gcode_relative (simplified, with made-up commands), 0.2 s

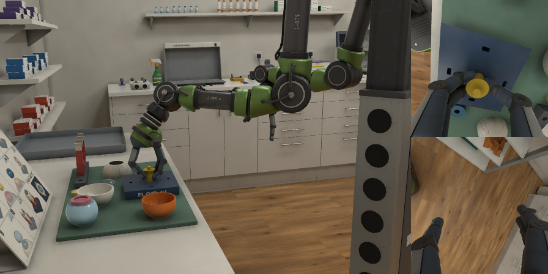R 535 -224 60, 42 0 -91, 91 0 42, 126, tips 0 -75 146, 12 74 147, -12 74 147. L 398 474 58, 1 1 -100, 38 92 1, 9, tips 0 13 143, 12 -15 145, -12 -12 145. Base. Camera -559 1181 448, 69 -68 -23, -71 -71 -2

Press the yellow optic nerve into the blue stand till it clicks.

T2 G91 G1 X0.0 Y0.2 Z-1.1 A0.0 B0.0 C0.0 S0.0
